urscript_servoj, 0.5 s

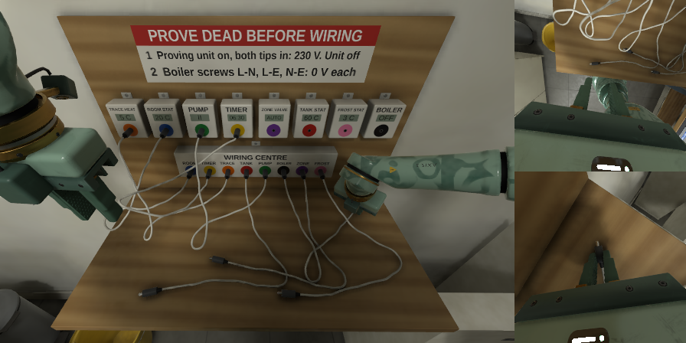R joints 100 37 -118 92 -139 82 -96, 570 -284 115, 32 -30 -90, -68 -73 0, 13. L joints 139 57 -104 132 148 -106 101, 345 214 367, 13 -4 -99, -9 -100 2, 30. Torso joints 345. Base. Head 0 39. Camera 148 0 593, 78 0 -63, 0 -100 0
servoj([1.7506, 0.6540, -2.0672, 1.5999, -2.4175, 1.4273, -1.6794]) # right
rq_move(226) # right
servoj([2.4261, 0.9956, -1.8186, 2.3065, 2.5889, -1.8471, 1.7615]) # left
rq_move(184) # left
set_torso([0.345])
set_base([0.000, 0.000, 0.0000])
set_head([-0.0012, 0.6808])

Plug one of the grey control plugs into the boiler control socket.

servoj([1.9378, 0.7949, -2.0897, 1.8593, -2.3932, 1.4993, -1.7940]) # right
rq_move(254) # right
servoj([2.4261, 0.9948, -1.8186, 2.3056, 2.5891, -1.8472, 1.7612]) # left
set_base([0.000, 0.000, 0.0001])
set_head([0.0011, 0.6798])
